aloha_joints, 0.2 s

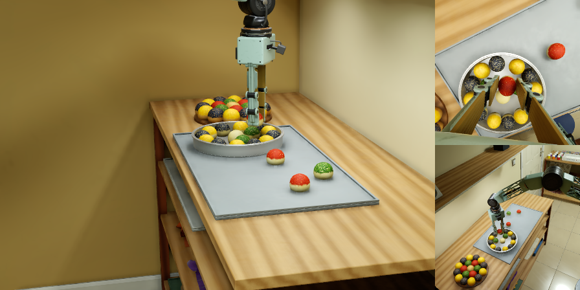R joints -13 65 59 -1 57 46, 1025 227 107, -1 -1 -100, -54 -84 2, 45. Torso joints 274. Base. Camera 520 -1830 630, 18 94 -28, 98 -19 -2
[-0.227, 1.142, 1.022, -0.009, 0.990, 0.803, 0.26, 0.274, 0.000, 0.000, 0.000]

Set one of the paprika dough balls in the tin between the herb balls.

[-0.234, 1.149, 1.017, 0.001, 0.970, 0.807, 0.26, 0.274, 0.000, 0.000, 0.000]
